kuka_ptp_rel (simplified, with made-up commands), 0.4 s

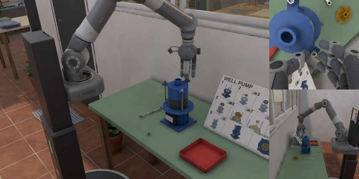R joints 32 32 12 96 -25 62 -77, 585 -223 271, 0 0 -100, 74 68 0, 18, tips 0 -21 176, 30 18 177, 0 20 178, -30 18 178. Torso joints 839. Camera -330 -1245 891, 44 78 -45, 85 -53 -8

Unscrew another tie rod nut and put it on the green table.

PTP_REL {A1 -7.75, A2 -0.14, A3 -10.13, A4 0.46, A5 6.77, A6 -1.60, A7 41.64}
GRIP(17.8)
SET_index({index_x 0.0, index_y 1.0, index_z 0.4})
SET_ring({ring_x 0.0, ring_y 1.0, ring_z -0.1})
